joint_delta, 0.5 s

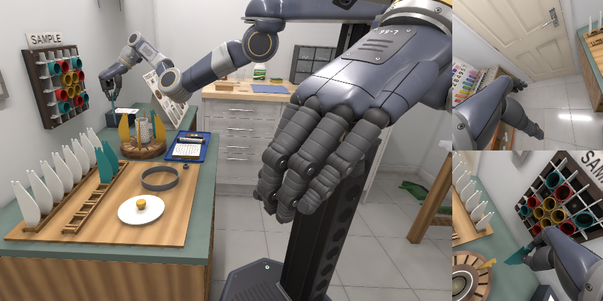R joints 37 64 44 58 -1 -94 -70, 486 -622 214, 7 -4 -100, 100 4 7, 0, tips 15 40 124, 16 54 126, 6 45 63, -10 42 56, -22 42 51. L joints 86 79 -49 127 83 -99 33, 361 311 359, 0 0 -100, -100 0 0, 96, tips 15 12 123, 21 -106 124, 4 -106 125, -13 -107 122, -28 -104 102. Torso joints 651. Base. Camera 537 449 485, -43 -79 -44, -89 46 5

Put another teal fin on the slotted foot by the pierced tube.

R568478512480550393302500t501509497i501492497m500500500r500500500l500500500 L500499499499499501498500 B500500500
